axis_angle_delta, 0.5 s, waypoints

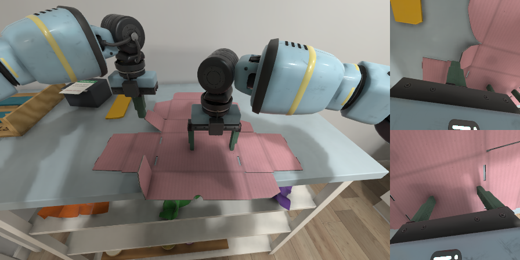R 549 -47 15, 2 0 -100, -1 -100 0, 100. L 636 160 64, 1 1 -100, 0 -100 -1, 0. Base. Head 0 40. Camera 228 1 334, 77 0 -64, 0 -100 0

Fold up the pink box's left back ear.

right position: 0.0 0.1 -1.2; rotation: 0.46 0.74 -0.49 0.3; gripper: 10.0
left position: 0.1 -7.9 -2.9; rotation: -0.77 0.32 -0.55 1.0; gripper: 0.0
base: 0.0 0.0 -0.1
